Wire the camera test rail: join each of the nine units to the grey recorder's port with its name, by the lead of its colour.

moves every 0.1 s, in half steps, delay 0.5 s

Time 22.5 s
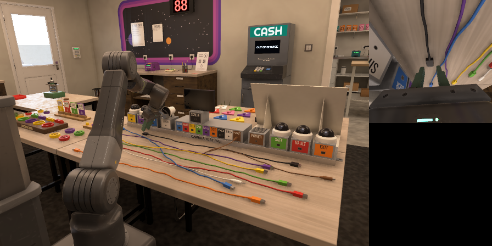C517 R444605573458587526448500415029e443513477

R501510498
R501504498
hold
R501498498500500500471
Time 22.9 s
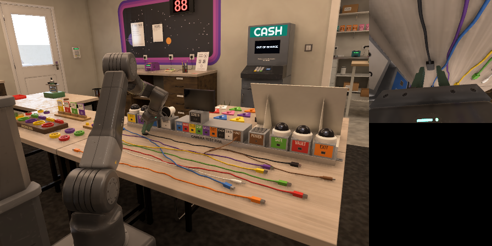C517 R443610574459587527445500416029e443515479

hold
hold
hold
hold
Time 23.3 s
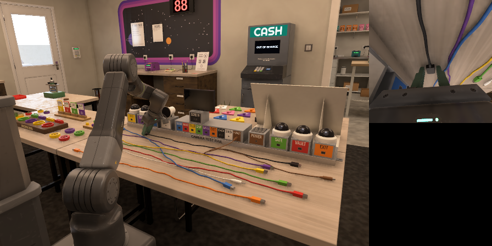C517 R443611574458587527445500416029e443515479

hold
R501484498
R503468497
R514442487500506500500
R532426476500514500500
R560432457502530501500
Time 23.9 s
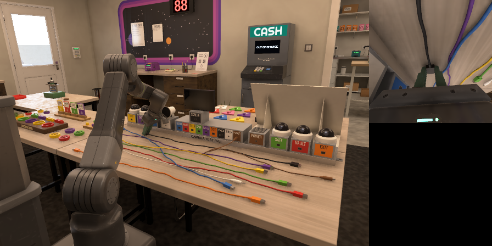C517 R443611574459587527445499416020e443515479

R586454440500544500500
R604474429500554500500
R609488426500556500500
R610496424500558500500
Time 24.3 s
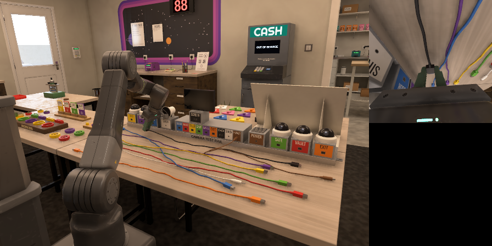C517 R447601572460587529441500419020e444510474

R610498424498558499500
R610496424499556498500
R610496424499556498500
R609496421500558500500
